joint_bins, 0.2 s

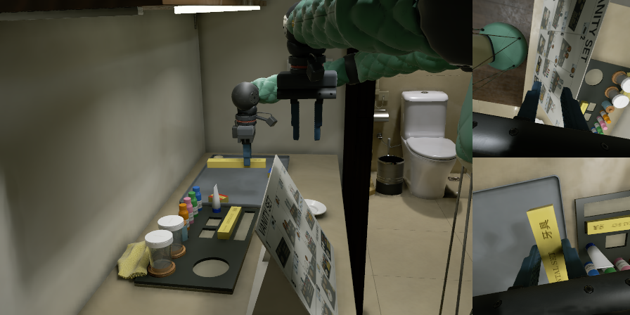R joints 45 72 -55 113 75 -87 47, 655 -476 156, 0 0 -100, 17 99 0, 31. L joints 103 39 -96 128 100 -86 -16, 568 55 382, 0 0 -100, 97 -24 -1, 30. Torso joints 856. Base. Camera 740 921 620, -3 -95 -31, -100 5 -4

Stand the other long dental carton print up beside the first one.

135 125 121 129 128 127 104 67 128 128 128 128 128 128 128 69 127 128 128 128
